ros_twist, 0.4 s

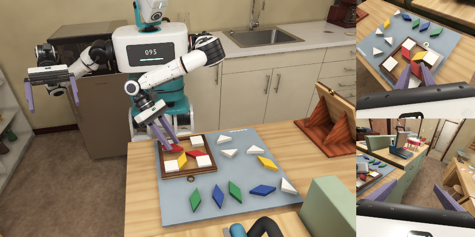R 433 -322 269, 84 31 -44, 40 -91 11, 128. L 454 66 74, 38 48 -79, 78 -63 0, 34. Base. Camera 1144 90 669, -82 1 -57, 5 100 -6

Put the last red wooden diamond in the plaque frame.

right_twist: {linear: {x: 0.000, y: 0.000, z: 0.000}, angular: {x: 0.00, y: 0.00, z: 0.00}}
right_gripper: {position: 0.128}
left_twist: {linear: {x: 0.002, y: 0.003, z: -0.028}, angular: {x: -0.08, y: 0.05, z: 0.04}}
left_gripper: {position: 0.028}
cmd_vel: {linear: {x: 0.000, y: 0.000}, angular: {z: 0.000}}
